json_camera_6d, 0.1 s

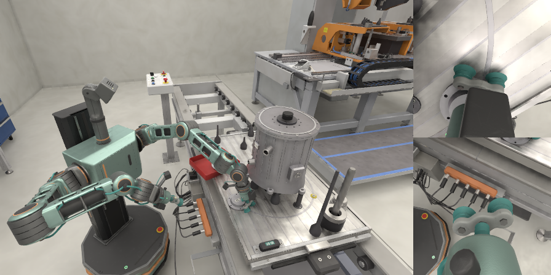R -127 264 952, 56 40 73, 76 11 -64, 40. L 198 328 1058, 30 91 30, -61 42 -67, 40. Camera 830, -1 -86 -51
{"right": {"position": [-0.127, 0.264, 0.952], "rotation": [0.337, -0.909, 0.244, 0.760, 0.110, -0.640], "gripper": 0.040}, "left": {"position": [0.198, 0.328, 1.058], "rotation": [0.734, -0.018, -0.679, -0.612, 0.417, -0.672], "gripper": 0.040}}

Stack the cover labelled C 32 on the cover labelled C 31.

{"right": {"position": [-0.127, 0.264, 0.952], "rotation": [0.337, -0.909, 0.244, 0.760, 0.110, -0.641], "gripper": 0.040}, "left": {"position": [0.191, 0.332, 1.059], "rotation": [0.736, -0.007, -0.676, -0.613, 0.416, -0.672], "gripper": 0.040}}
